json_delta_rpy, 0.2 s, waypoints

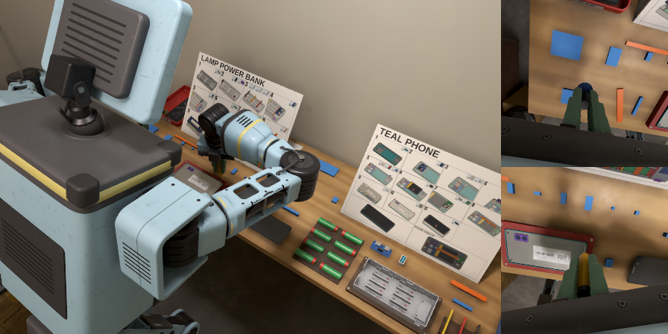R 424 -34 97, 1 1 -100, 40 -92 -1, 13. L 434 318 88, 0 0 -100, -1 -100 0, 10. Base. Camera -218 -632 1075, 54 40 -75, 59 -81 -1

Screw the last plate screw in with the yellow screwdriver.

{"right": {"position": {"x": -1.8, "y": -1.5, "z": -1.9}, "rotation": {"roll": -0.3, "pitch": 0.7, "yaw": -54.3}, "grip": 0.00}, "left": {"position": {"x": 0.2, "y": -0.1, "z": 0.1}, "grip": 0.01}, "base": {"forward": -0.2, "left": 0.3, "turn_left": 0.0}}
